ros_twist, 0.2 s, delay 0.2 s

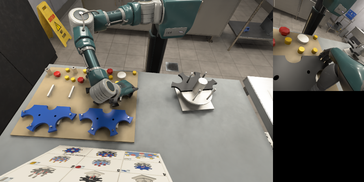R 405 -339 33, -13 1 -99, -63 77 9, 96, tips 25 -26 116, 21 92 125, 3 84 128, -15 88 124, -29 113 96. Base. Camera 808 -357 611, -58 13 -81, 17 98 4

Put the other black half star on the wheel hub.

twist: {linear: {x: 0.003, y: 0.003, z: 0.013}, angular: {x: 0.00, y: 0.00, z: 0.00}}
gripper: {position: 0.085}
thumb: {thumb_x: 0.000, thumb_y: 0.000, thumb_z: 0.000}
index: {index_x: 0.000, index_y: 0.000, index_z: 0.000}
middle: {middle_x: 0.000, middle_y: 0.000, middle_z: 0.000}
ring: {ring_x: 0.000, ring_y: 0.000, ring_z: 0.000}
little: {little_x: 0.000, little_y: 0.000, little_z: 0.000}
cmd_vel: {linear: {x: 0.000, y: 0.000}, angular: {z: 0.00}}
